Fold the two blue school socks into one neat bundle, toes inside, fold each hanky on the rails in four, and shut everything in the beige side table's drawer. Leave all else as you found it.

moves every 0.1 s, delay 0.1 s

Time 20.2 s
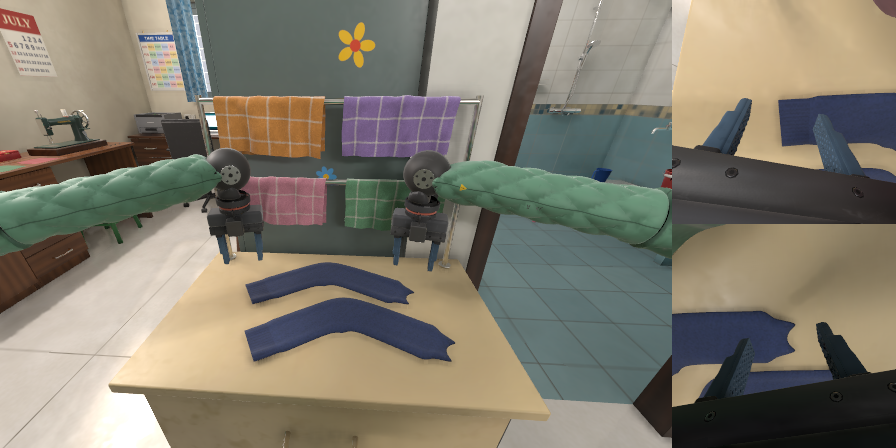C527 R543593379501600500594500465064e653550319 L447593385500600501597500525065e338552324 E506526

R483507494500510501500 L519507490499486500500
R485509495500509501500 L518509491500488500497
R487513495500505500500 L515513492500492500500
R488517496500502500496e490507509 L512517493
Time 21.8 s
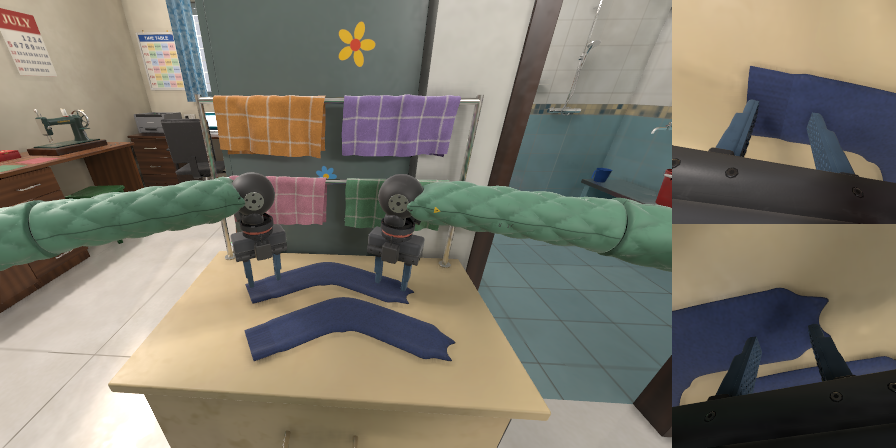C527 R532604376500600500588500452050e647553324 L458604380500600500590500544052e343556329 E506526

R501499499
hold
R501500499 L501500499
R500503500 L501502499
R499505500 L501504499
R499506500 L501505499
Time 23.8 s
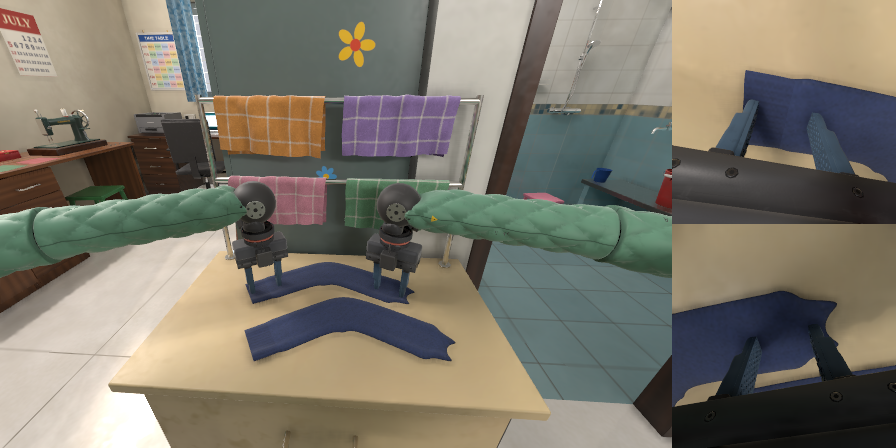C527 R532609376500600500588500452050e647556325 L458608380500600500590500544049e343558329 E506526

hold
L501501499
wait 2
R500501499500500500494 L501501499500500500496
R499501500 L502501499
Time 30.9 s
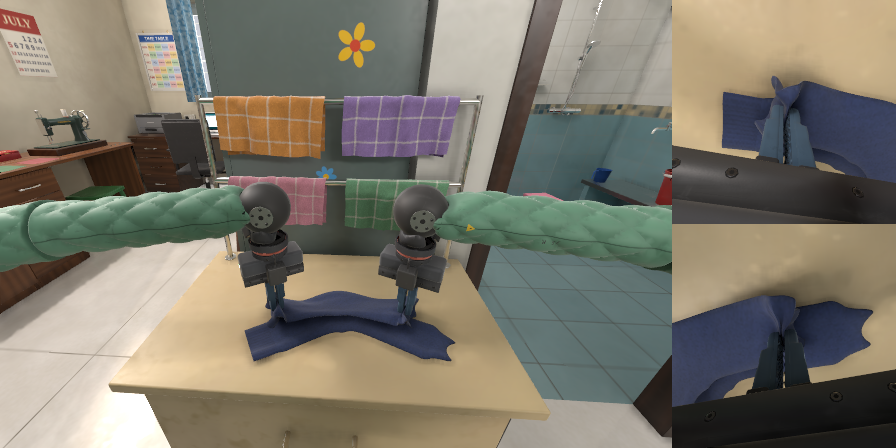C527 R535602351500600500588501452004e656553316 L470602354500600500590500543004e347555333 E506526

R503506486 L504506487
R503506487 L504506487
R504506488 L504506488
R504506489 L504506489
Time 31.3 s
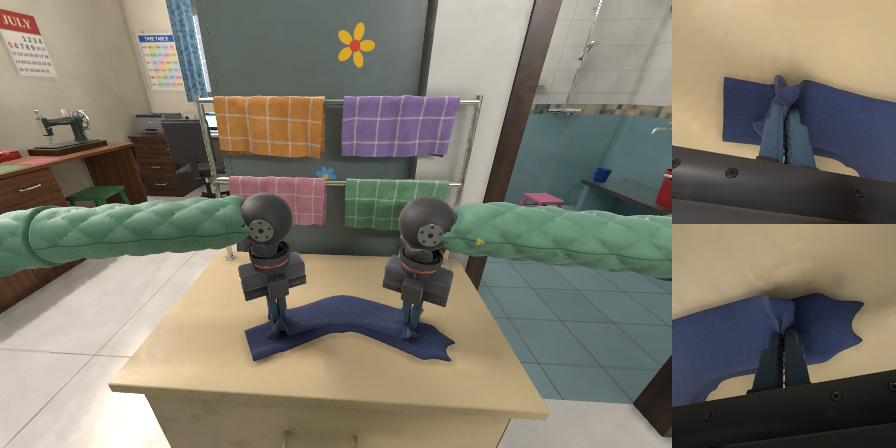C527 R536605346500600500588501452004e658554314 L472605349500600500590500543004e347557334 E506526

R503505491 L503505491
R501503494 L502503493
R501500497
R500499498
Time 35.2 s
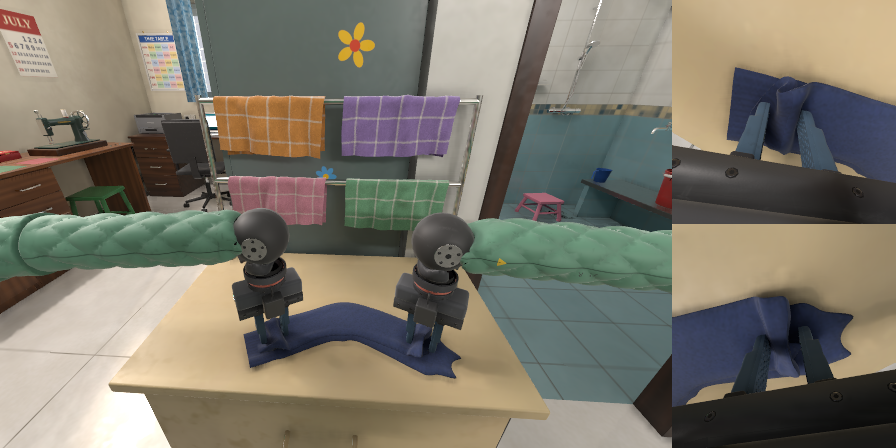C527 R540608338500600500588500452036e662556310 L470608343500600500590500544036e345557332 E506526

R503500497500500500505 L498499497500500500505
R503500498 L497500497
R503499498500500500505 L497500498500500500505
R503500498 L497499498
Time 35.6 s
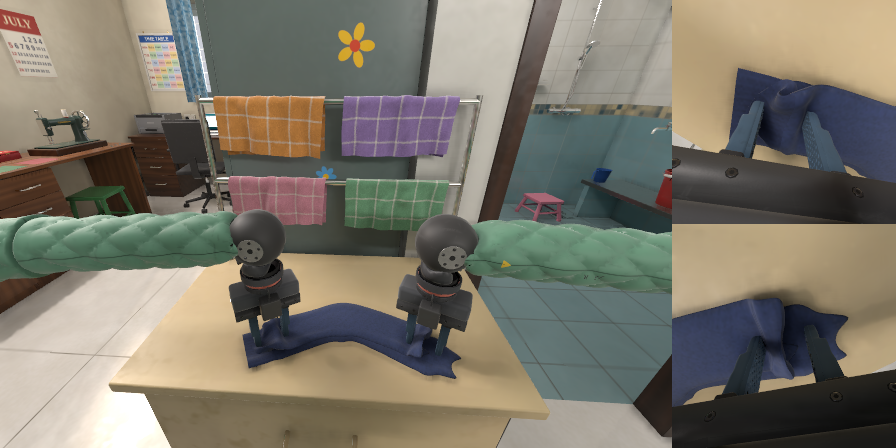C527 R541608337499600500588500452046e663557309 L469608342500600500590500544046e344557331 E506526

R503500498500500500505 L497499498500500500506
R503499497 L497499497
R503499498
L499500498
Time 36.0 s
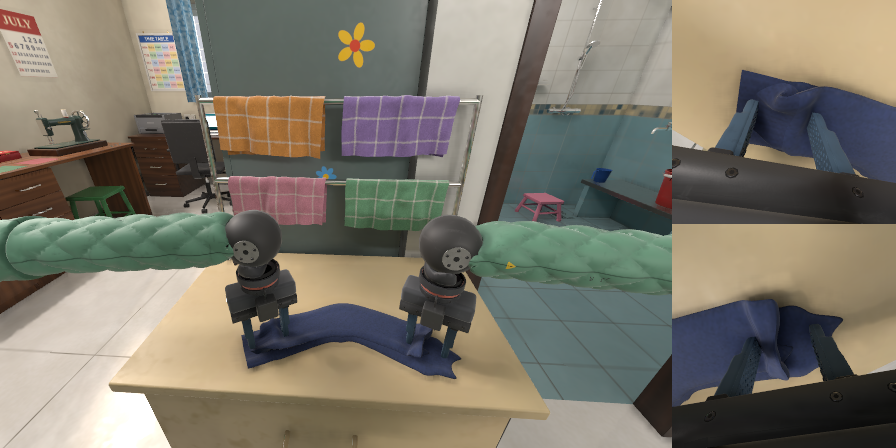C527 R542608336499600500588501452051e664557307 L468608342500600500590500544052e343557330 E506526

R501500499 L500500499
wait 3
R500500499
R500501499
hold
hold
R500501499
R500501499500500499496
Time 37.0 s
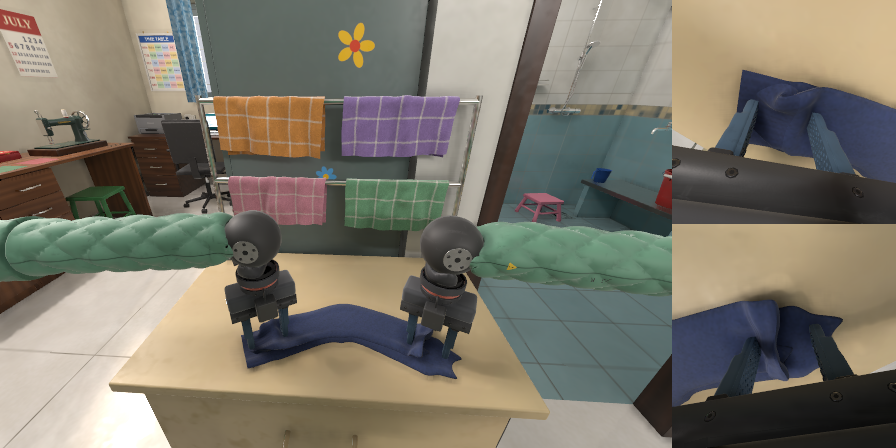C527 R542608337499600500588501452051e665557307 L467608342500600500590500544052e343558330 E506526

hold
R499501499500500500493
R499501500
R499501500499500499496
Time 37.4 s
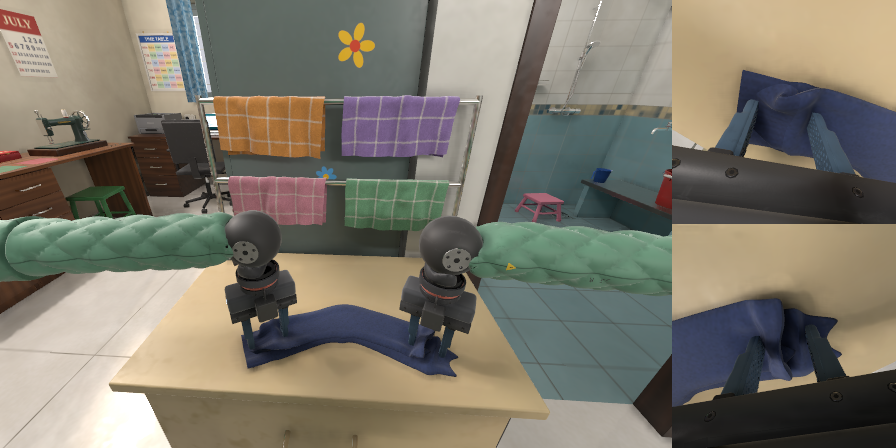C527 R542608337499600501588501452043e664557308 L468608342500600500590500544052e343558330 E506526

R498501500
R498502500500500500495
R498501500
R499501500500501500495
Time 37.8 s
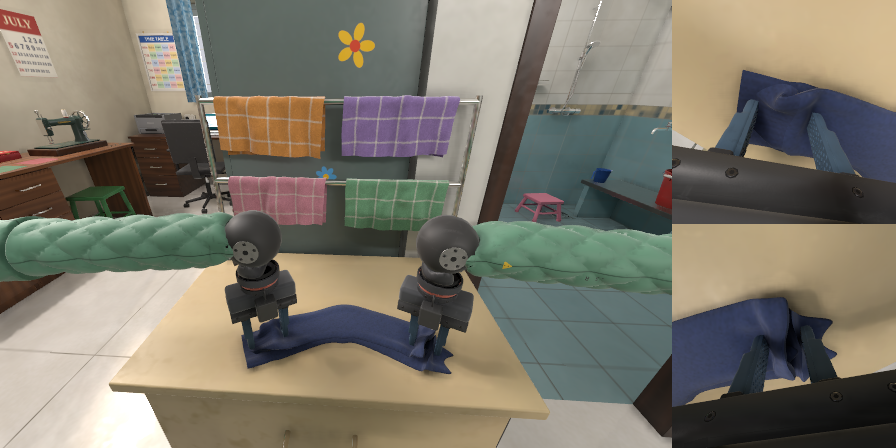C527 R541608337499600500588501452034e664557309 L468608342500600500590500544052e343558330 E506526

R498501500
R499501500500500499496
R499502500
R499501500499500500495
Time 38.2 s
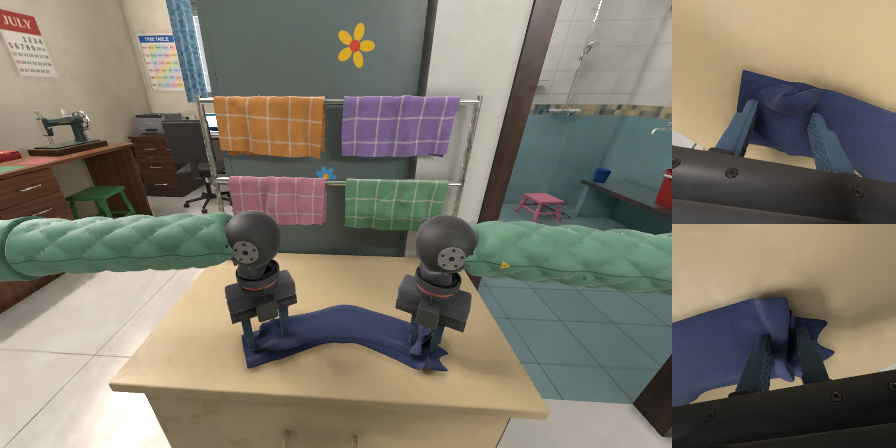C527 R540608338500600501588501452025e663557310 L467608342500600500590500544052e343558330 E506526

R498501500
R498502500500500500496
hold
R499501499500500499497
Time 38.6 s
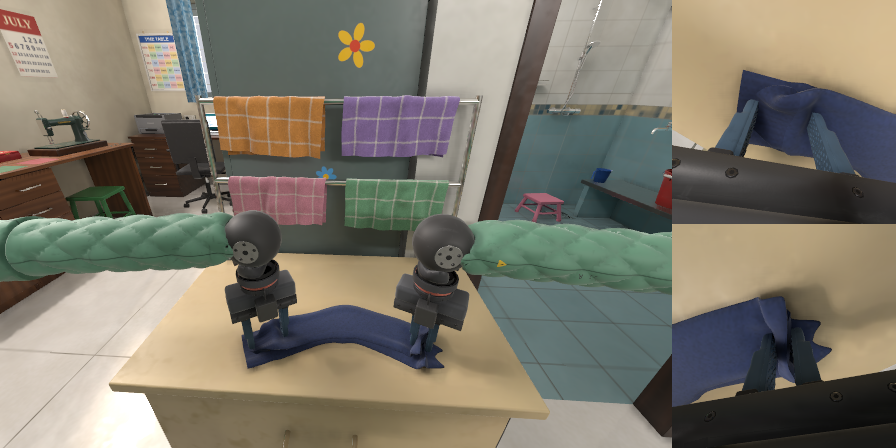C527 R539608338499600500588501452016e662557310 L467608342500600500590500544052e343558330 E506526

R498501500
R498501500500500500495
R498501500
R499502500500500500497
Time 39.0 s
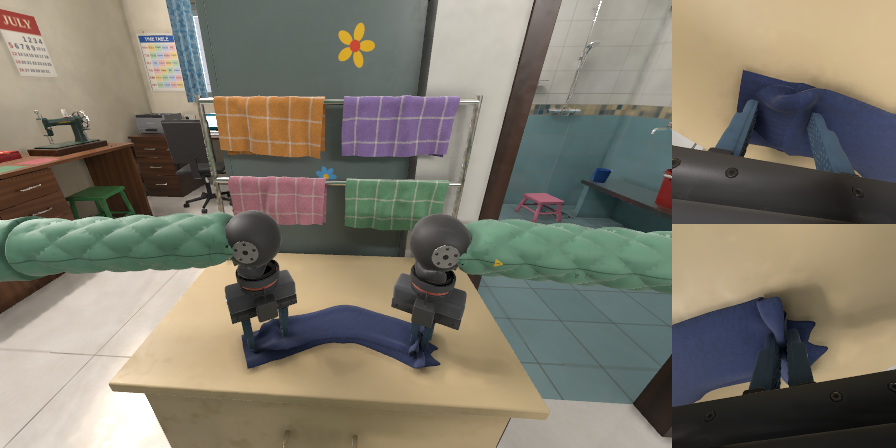C527 R539608338499600500588501452008e661557311 L468608342500600500590500544052e343558330 E506526

R498501500
hold
R498502500
hold
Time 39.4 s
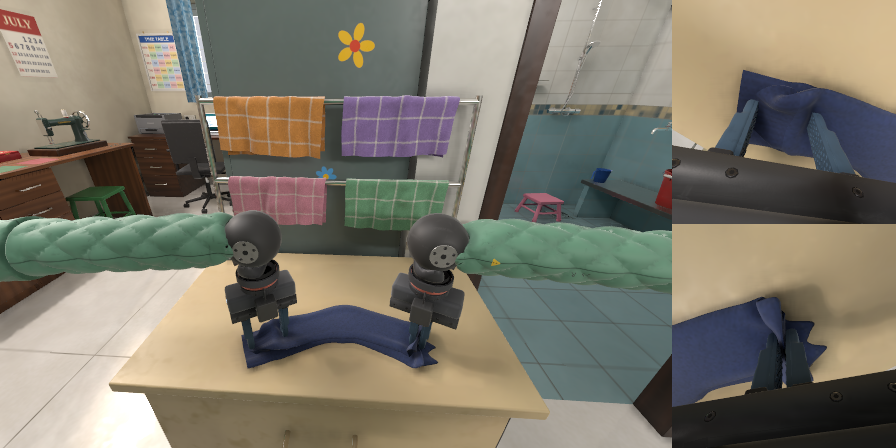C527 R538608339500600500588500452006e661557312 L467608342500600500590500544052e343558330 E506526

R499501500500500500490
hold
hold
hold
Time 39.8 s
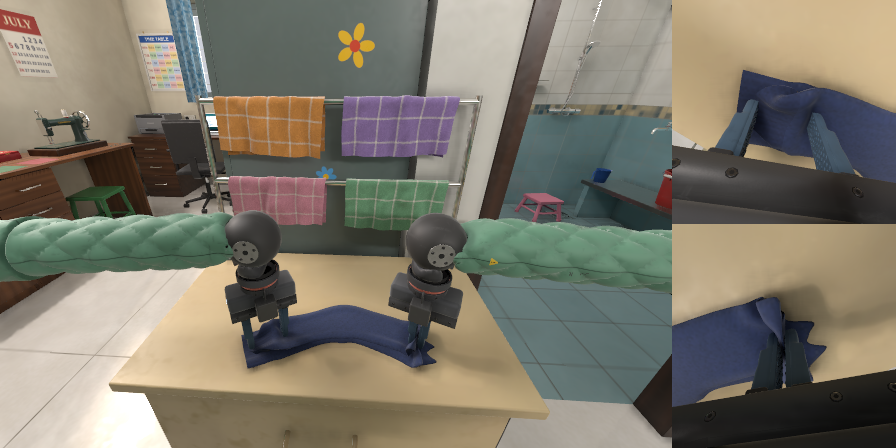C527 R538608339500600500588500452005e660557312 L467608342500600500590500544052e343558330 E506526

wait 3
R499499499 L500497499
R498495499 L500493499
R497491500500499500500 L499489499
R496488501 L499486499500500500497
R495487501500498499500 L498486499
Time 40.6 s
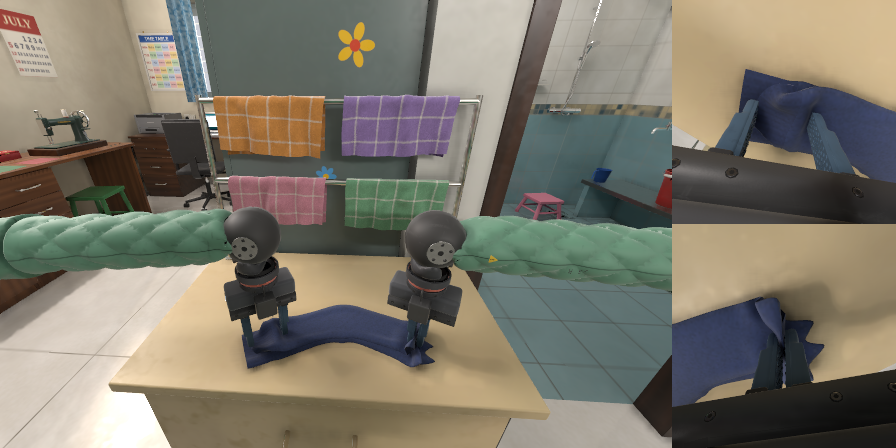C527 R537606339500600500588500453005e659555313 L467605341500600500590500544052e342556330 E506526

R494488501499498499500 L498486499
R494488502499498498500 L496487499
R494489502499498498500 L494489499
R493490502499497498500 L491490499
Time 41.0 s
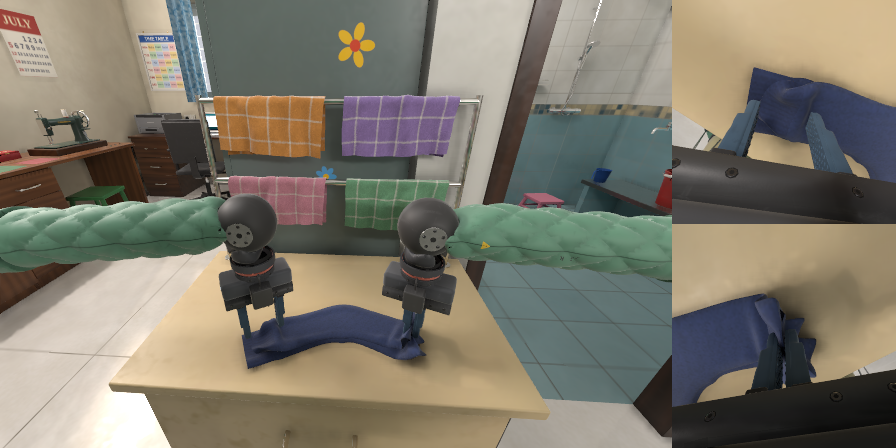C527 R534601340502600499589497455005e655553317 L466600341500600500590500544049e341554328 E506526

R493491502499497498500 L489490499500501501497
R494492503499498497500 L487491499
R494493503499498497500 L486492498
R495494502 L488494498
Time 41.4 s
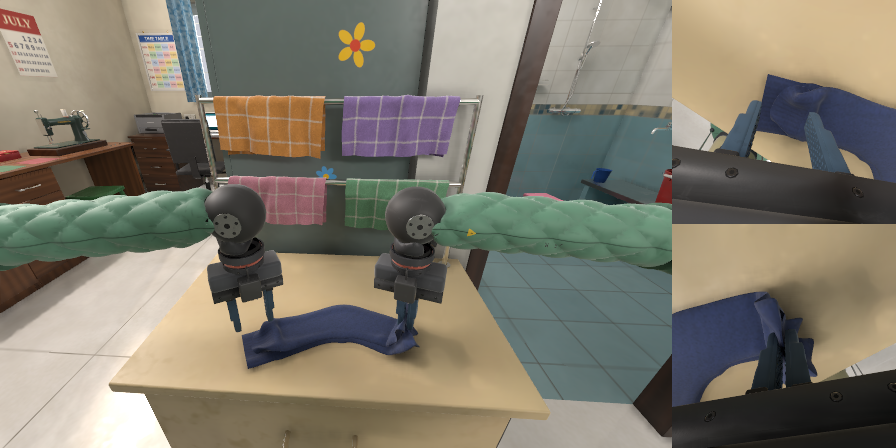C527 R531598342506600497591493458005e651550321 L461597341499600500590501543046e337553323 E506526

R496496501500498499500 L492496499
L497497499
R500499500 L499498499
hold
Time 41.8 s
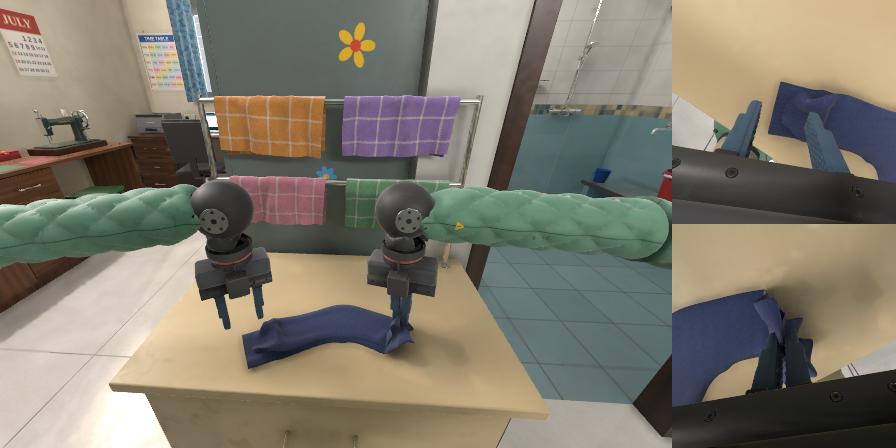C527 R530597343508600497591492460005e649549323 L458596341499600500590501543046e335553321 E506526

hold
R499497499 L499498499
R498496500499499499500 L498498499501499500497
R496494502499498498500 L496497499
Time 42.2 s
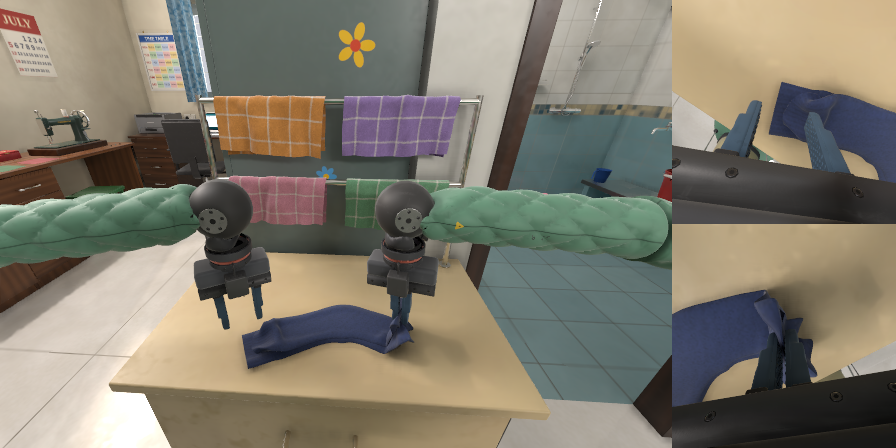C527 R529597343508600497591492460005e648549323 L457595341499600500590501543046e334553320 E506526

R493492503499498497500e489492509 L494497500500500500500e494499495
R492491503499497497500 L492497500
R491491504499497497500 L491497499
R490493504499497496500e483490512 L491497499
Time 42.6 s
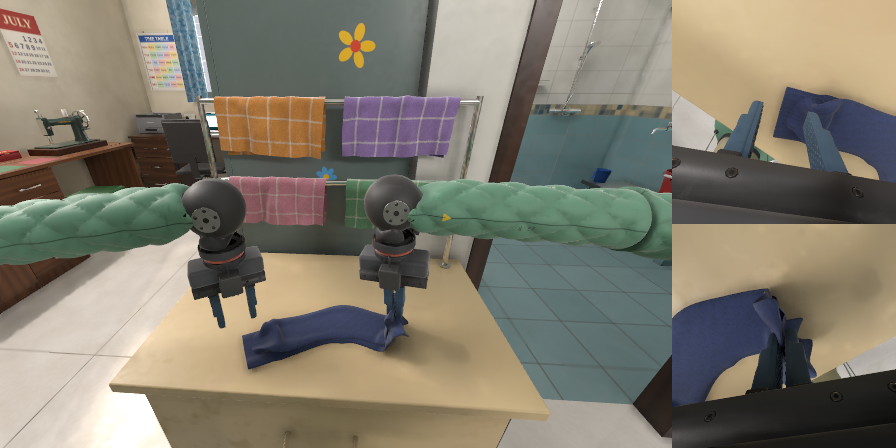C527 R527594344512599495592487464005e643546327 L454595342500600500590500543043e332553317 E506526

R489493504499496496500e480484512 L492496500500500500497
R489494504499496496500e480482511 L491497500
R490496503499496496500e480483510 L491498499
R490498504499496495500e480483510 L491498499
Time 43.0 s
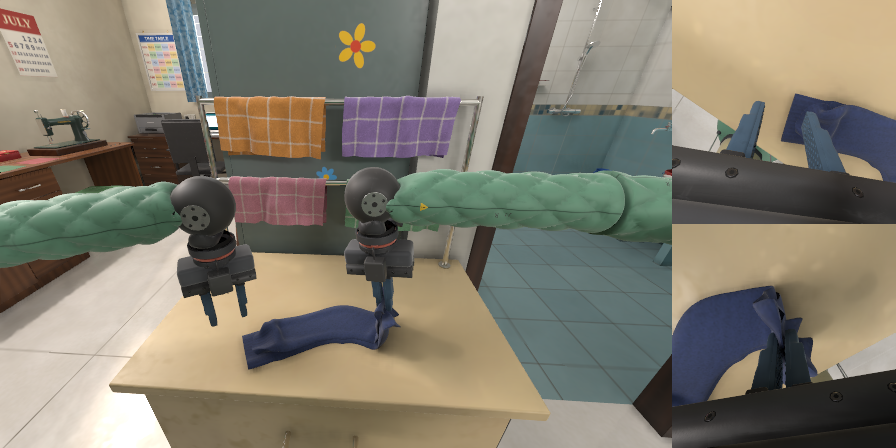C527 R522592346518598494593481469005e636538331 L450595342500600500590500543040e329553312 E506526

R489499504498496495500e477484511 L492498499
R489501504498496494500e476487512 L492498500
R490503504499496494500e474484511 L492499500500500500496
R489504503499496494500e472477509 L492499499
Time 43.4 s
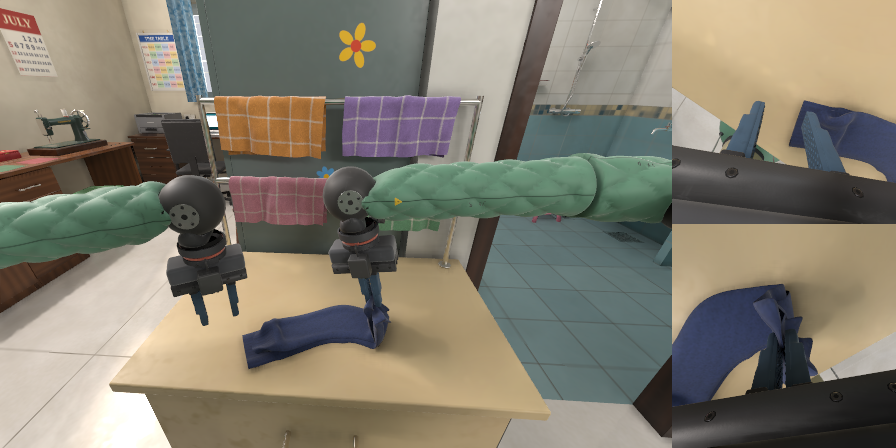C527 R517593349526596493593473474005e626530336 L446594342500600500590500543040e326554309 E506526

R489504503499496494500e470474508 L492498499500500500495
R490504503499496494500e472484509 L492498499
R490505503499496494500e473494511 L493498499
R491506503498496494500e473494510 L495499499
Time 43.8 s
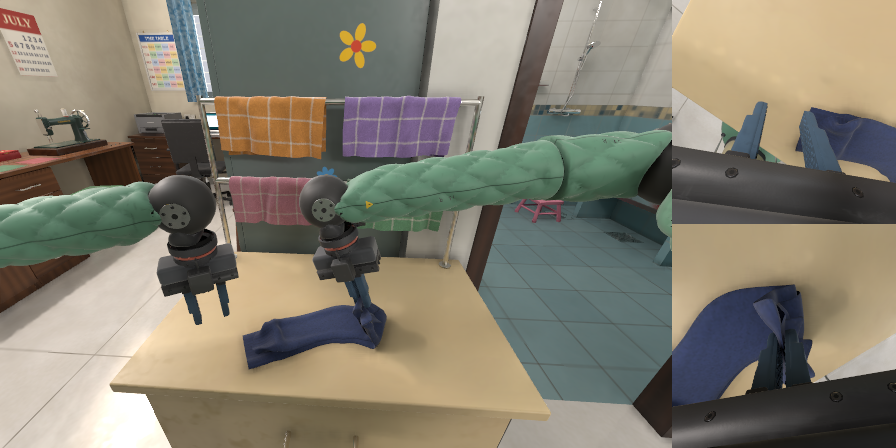C527 R513595350535593493591465480005e616522339 L443594342500600500590500543035e324554305 E506526

R491506502499496494500e472491509 L495499499
R491506502499497494500e472490508 L495499499
R491507501499497494500e472490507 L495499499
R492508501499497495500e473490506 L496500499
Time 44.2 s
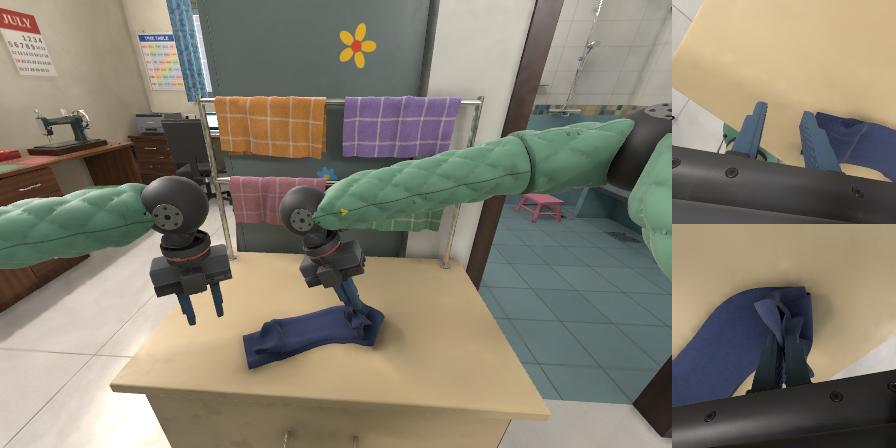C527 R509599352543590492589456485005e605516341 L440595342500600500590500543035e322555302 E506526

R493508501500497495500e473490505 L497500499
R494507501500497495500e474492505 L498500499
R495507501500497496500e476493504 L498500499501500500497
R496505501500498497500e482497504 L499500499
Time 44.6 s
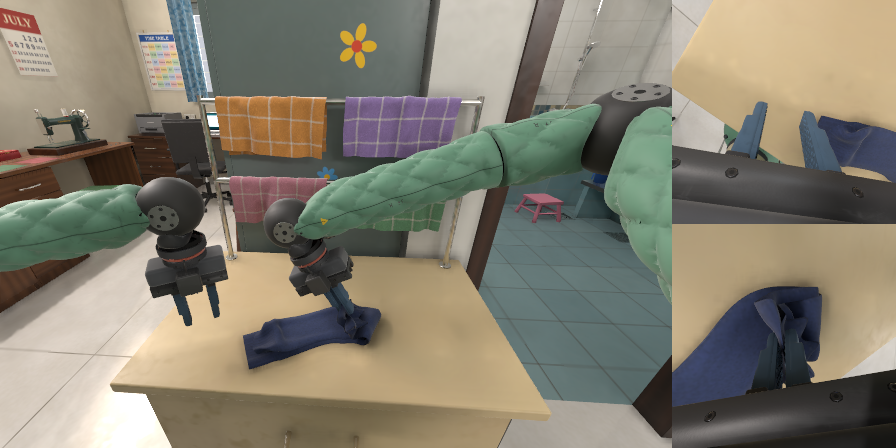C527 R506602353550586494586450489005e595511343 L439595342500600500590500543035e322555301 E506526

R498503500500499498500e488502504 L499500498
Re493504503
L501498499
hold
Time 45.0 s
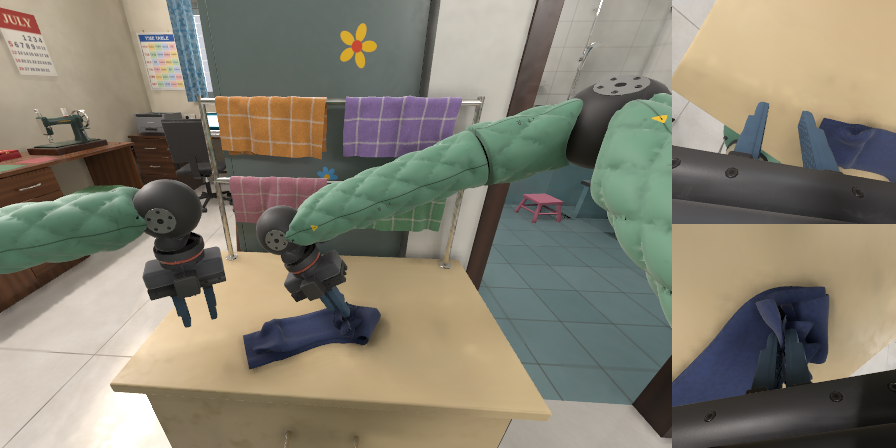C527 R505604353552585494585448490005e593510343 L438596342500600501590500543032e321555300 E506526

hold
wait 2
R500498499500500500510
R499497499500500500515
R498496499
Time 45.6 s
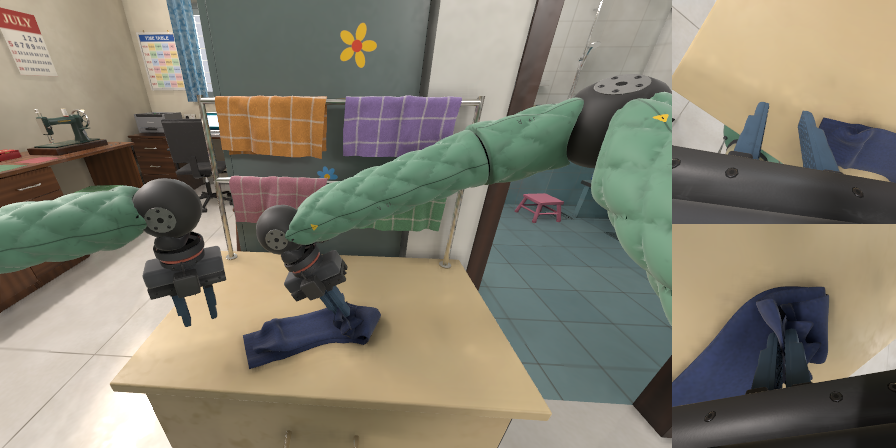C527 R504603353552585494585448490006e593510343 L438595342500600501590500543032e321555300 E506526

R497495499500500500507
R496495499
R495495500
R492494500
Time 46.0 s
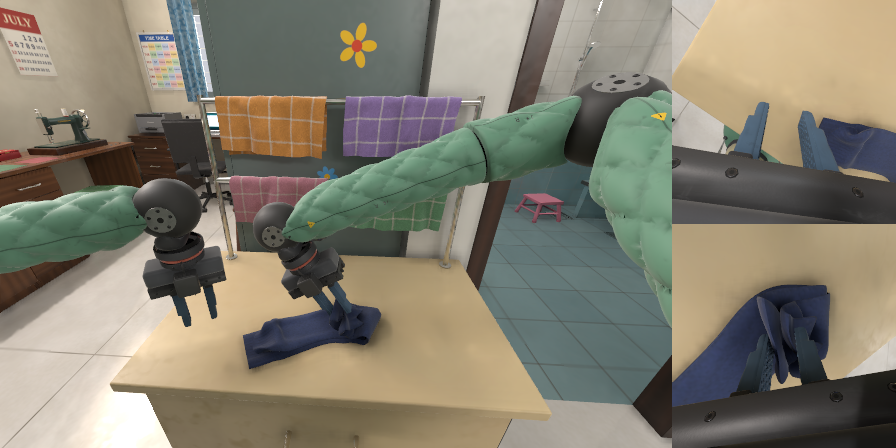C527 R503602353552585494585448490023e591510343 L438595342500600501590500543032e321555300 E506526

R490494500
R487492500
R487490500
R489486500500500503500
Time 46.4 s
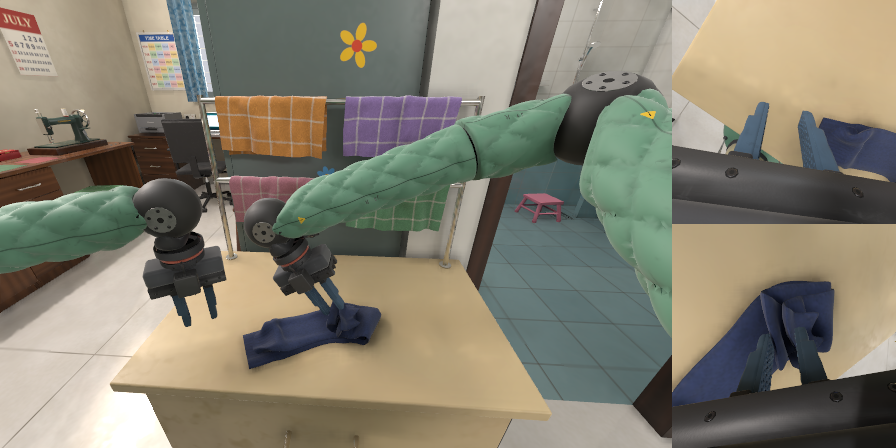C527 R498600354552585494585448490023e587509344 L438595342500600501590500543032e321555300 E506526

R492483500500500506500e502496498
R496480500501500508500e511496496
R500479499502500510500e518499495
R506482498501500509500e524502495
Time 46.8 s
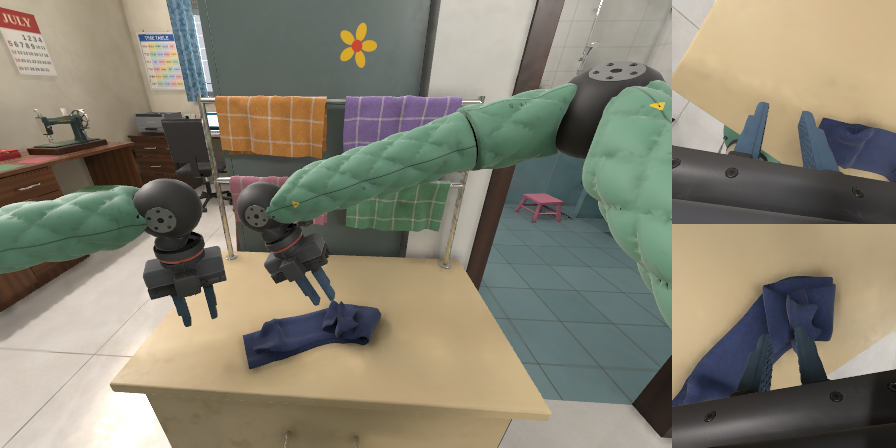C527 R495593354544589495589455490023e592506341 L439596342500600501590500543032e322555300 E506526

R512485497501500508500e526502494
R521485496501500510500e538505490
R528482495501500512500e551506484
R533485494501500513500e555510481
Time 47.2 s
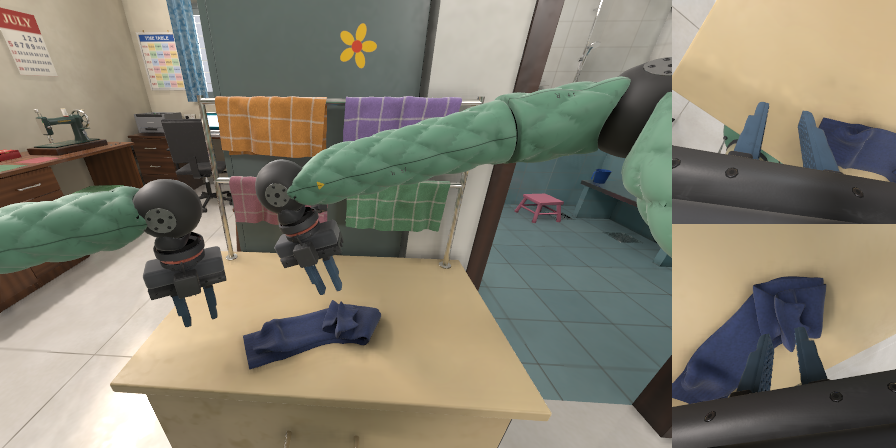C527 R501587353531595497594468489023e609506336 L439596342500600501590500543032e322555300 E506526

R536490493501500512500e556513479
R538496493501500510500e552514478
R539498493501500507500
R539499492500500506500
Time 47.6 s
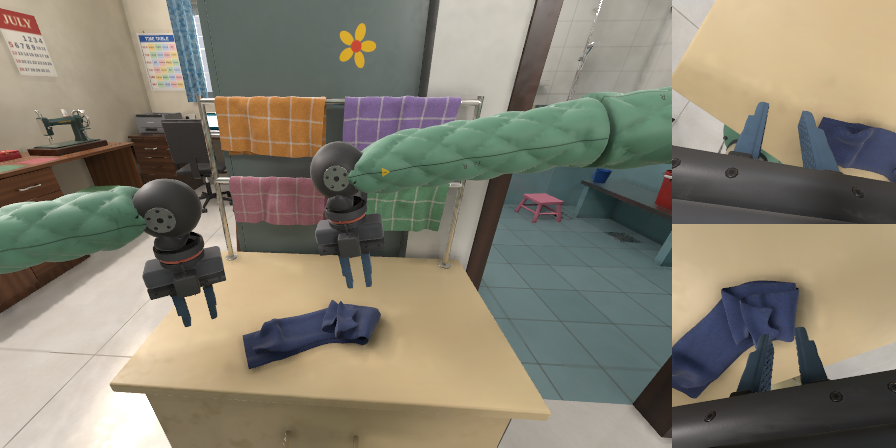C527 R515583351516599498598484489023e631511325 L438596342500600501590500543032e321555300 E506526

R539500491500500506500
R541500491501500506500e545518471
R542500491501500505500e544516468
R540500490500500505500e539516468
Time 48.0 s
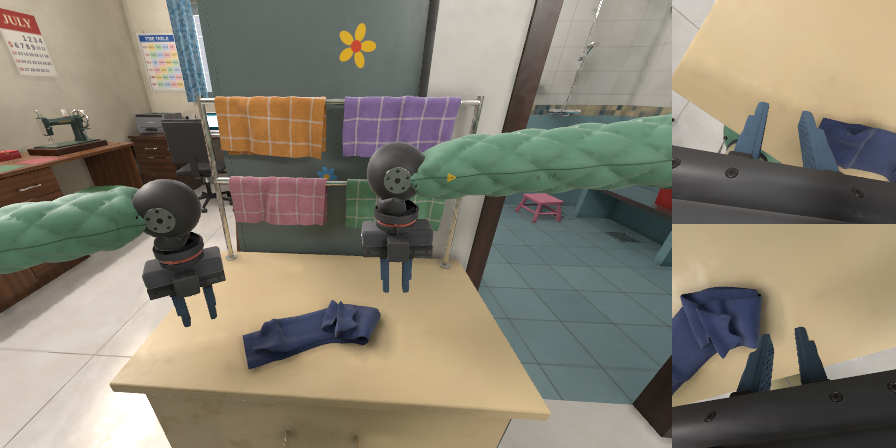C527 R532584347507600499599493489023e651517312 L438596342500600501590500543032e321555300 E506526

R538500491500500505500
R529500493500500504500
R521501495500500503500
R511500497
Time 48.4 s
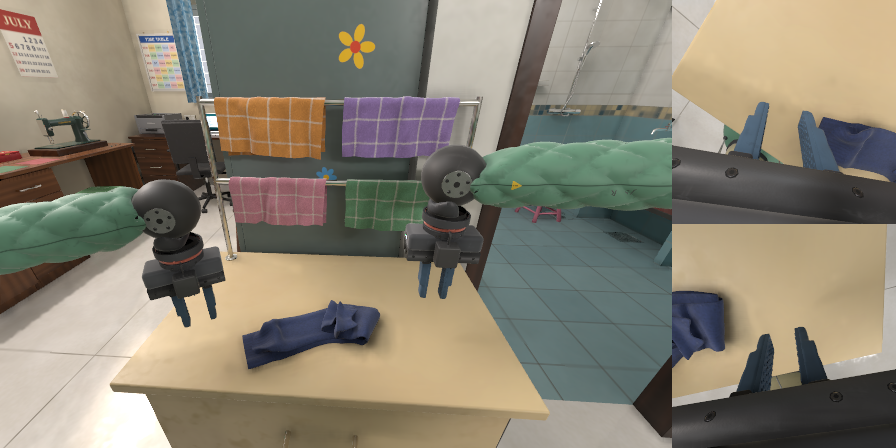C527 R545584344501600500599499489023e664523300 L438596342500600501590500543032e320555300 E506526

hold
hold
hold
R496500499
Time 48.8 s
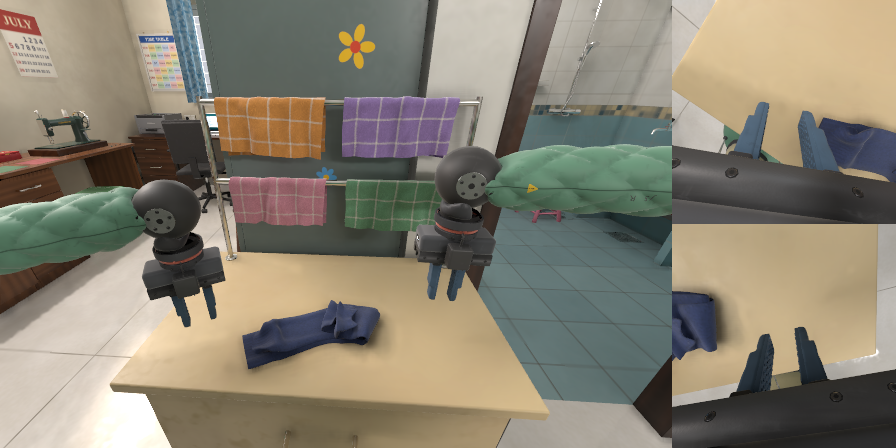C527 R547585344500600499599500489023e665524299 L438596342500600501590500543032e320555300 E506526

R489501500500500500494
R482503501e484496518
R477504502500500500489
R474506502
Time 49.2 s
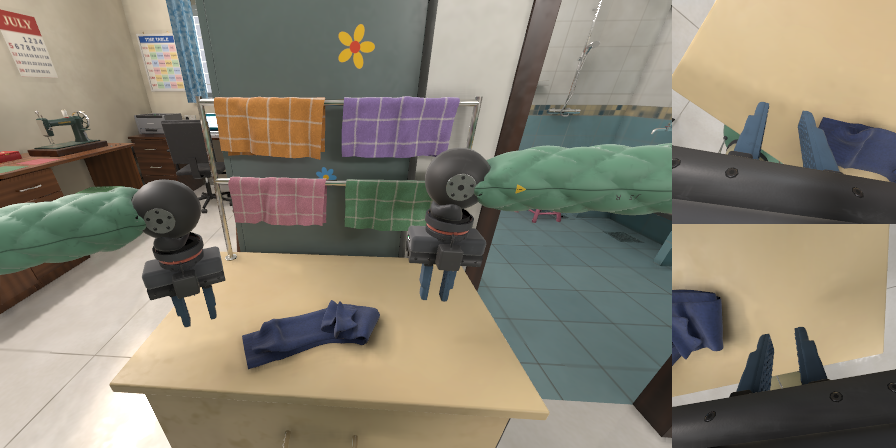C527 R542586345500600499599500489013e659522305 L438596342500600501590500543032e320555300 E506526

R473507502501500500496
R475509502
R476509502e478500522
R477510502e478501521
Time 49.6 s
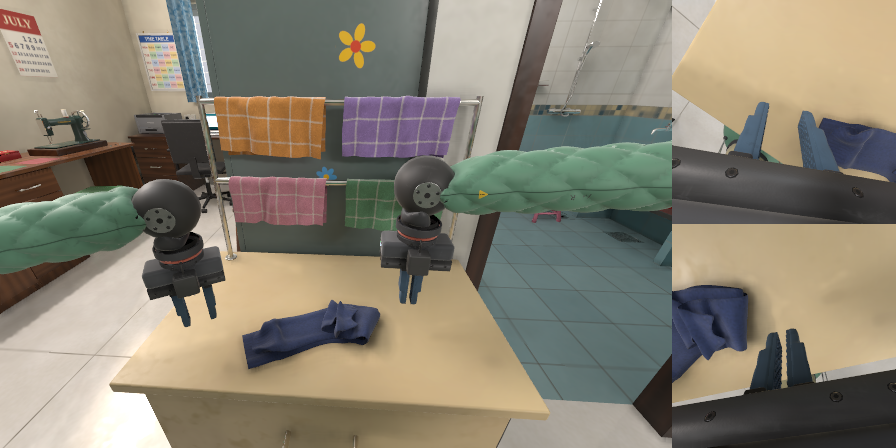C527 R530589346501600500599499489007e650521315 L438596342500600501590500543032e321555300 E506526

R476511502e478503522
R477512502e479505521
R479513502500500501503
R484511501500500501503
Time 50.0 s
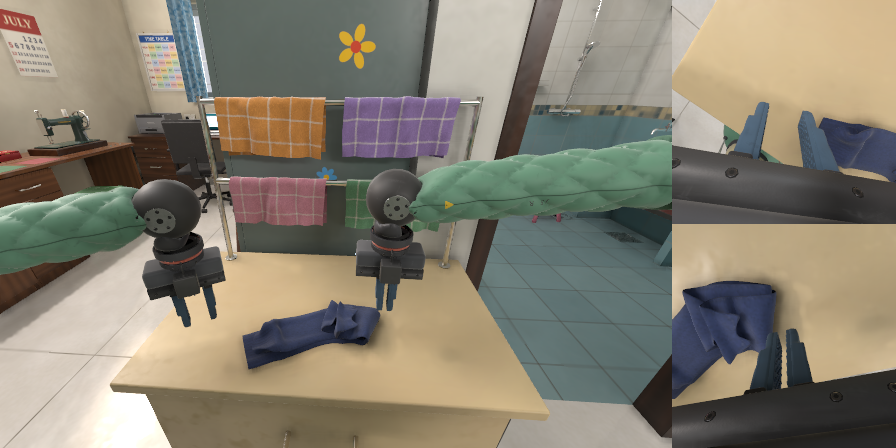C527 R521595347501600500599499489007e642522323 L438596342500600501590500543032e321555300 E506526

R490508501500500500503
R495504500500500500497
hold
hold
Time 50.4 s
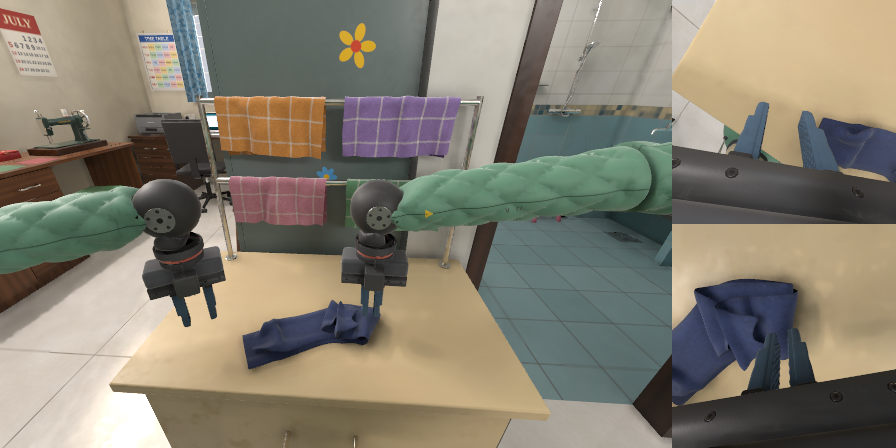C527 R516598348500600499599500489004e639523325 L438596342500600501590500543032e321555300 E506526

hold
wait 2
R500500499
R500502499
R499505500
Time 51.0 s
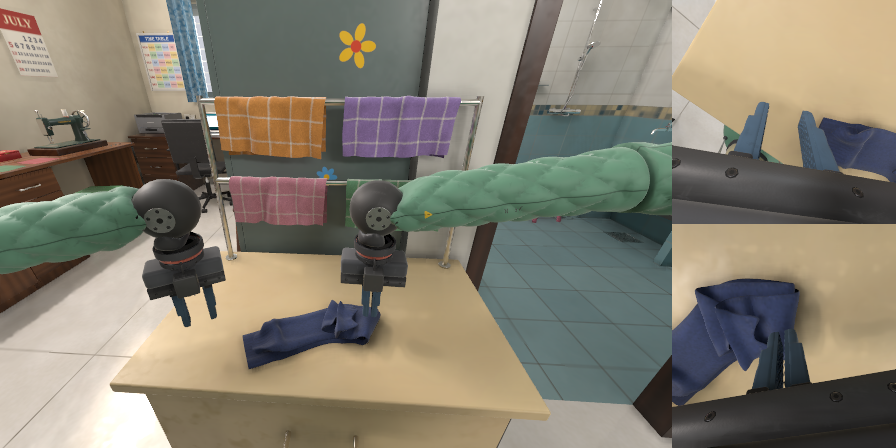C527 R516599348500600500599500489004e639524326 L438596342500600501590500543032e321555300 E506526

R498507500
R496508500
R495507500
R494506500
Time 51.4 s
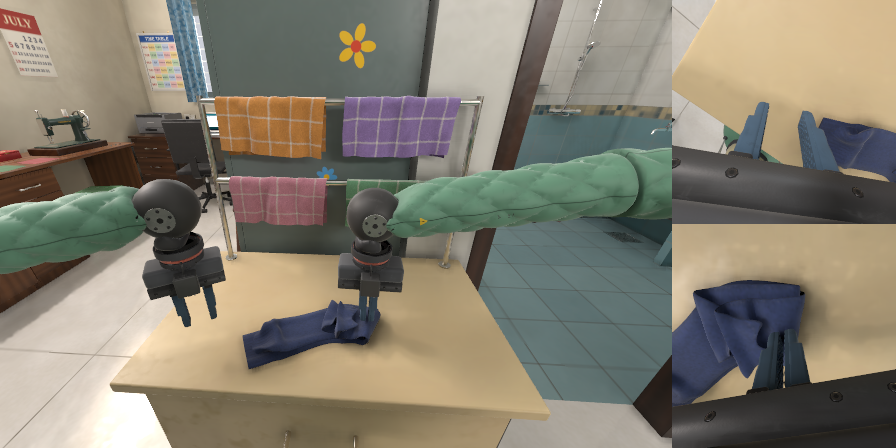C527 R515602349500600499599500489004e637525328 L438596342500600501590500543032e321555300 E506526

R493505500500500500497
R492504500e489502508
R491503500
R490500500501500500509
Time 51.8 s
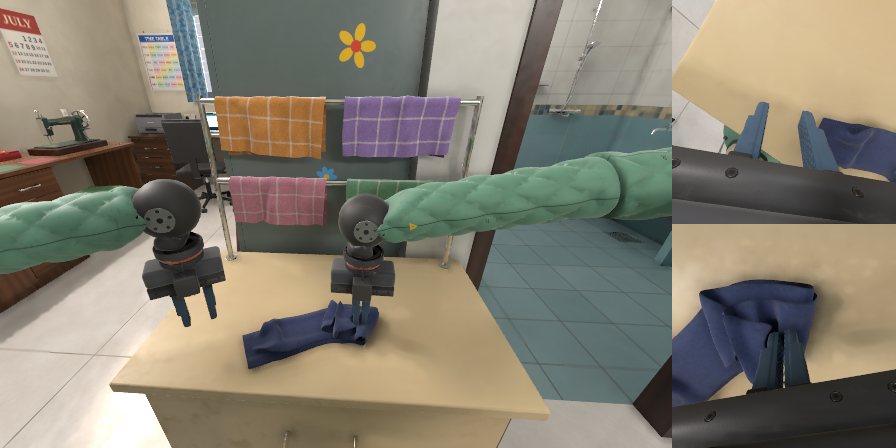C527 R511604349500600499599499489000e633525330 L438596342500600501590500543032e321555300 E506526

R489500500
R489498500
R490498500
R490498500
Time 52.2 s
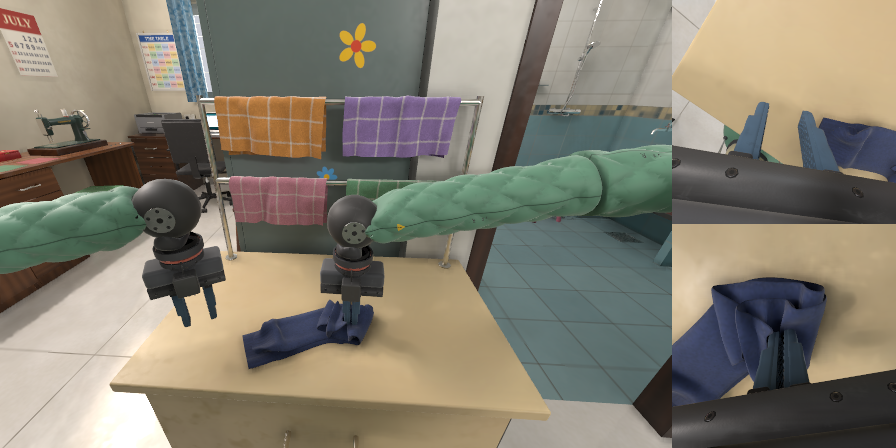C527 R506604349501600500599499489003e629525333 L438596342500600501590500543032e321555300 E506526

R490498500
R489497501
R489498500
R490498500
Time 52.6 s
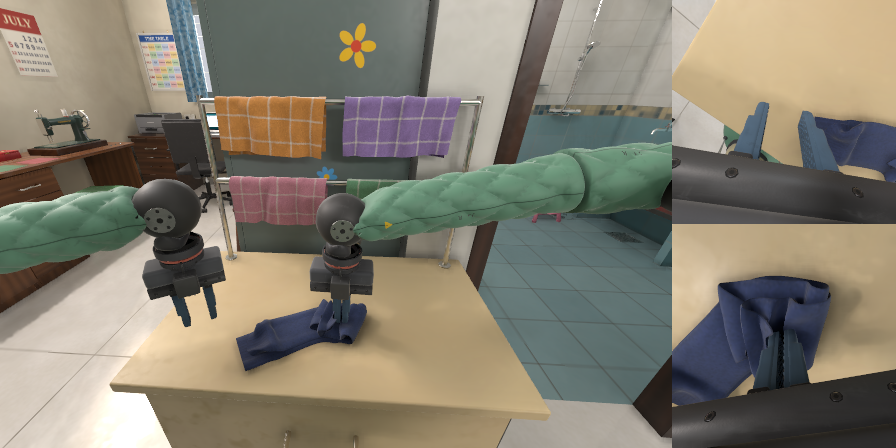C527 R502604350501600500599499489003e624525336 L438596342500600501590500543032e321555300 E506526

R490498500e490499506
R490498500
R490498500
R491499500
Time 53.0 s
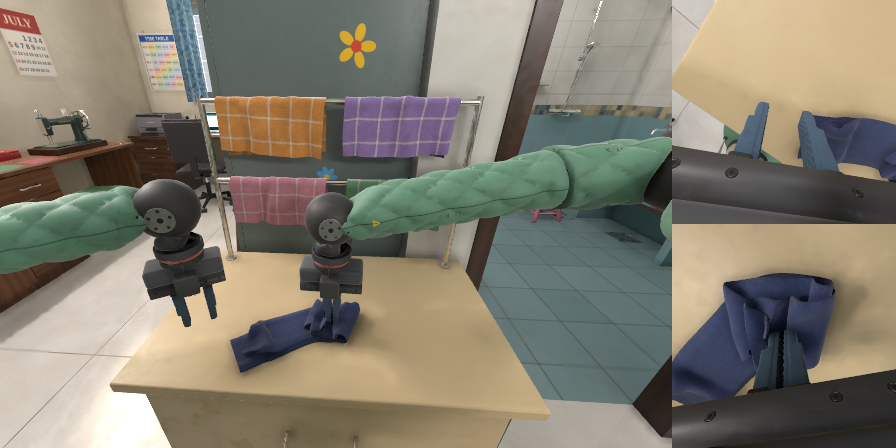C527 R497604350501600500599499489003e620524338 L438596342500600501590500543032e321555300 E506526

R492499500
R495499499
R497498499
hold
